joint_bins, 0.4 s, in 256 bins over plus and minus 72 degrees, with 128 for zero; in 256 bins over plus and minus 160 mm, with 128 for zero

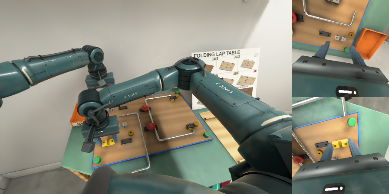R joints 88 8 -97 101 -93 83 -82, 361 44 46, -1 0 -100, 9 100 0, 47. L joints 96 7 -100 59 100 -85 46, 560 23 105, 0 0 -100, 10 99 0, 66. Torso joints 332. Base. Head -19 41. Camera 109 -27 468, 71 -24 -66, -32 -95 0

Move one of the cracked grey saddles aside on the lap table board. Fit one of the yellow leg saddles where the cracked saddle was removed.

126 128 126 127 126 126 128 96 128 128 128 128 128 128 128 153 128 128 128 128 128 128
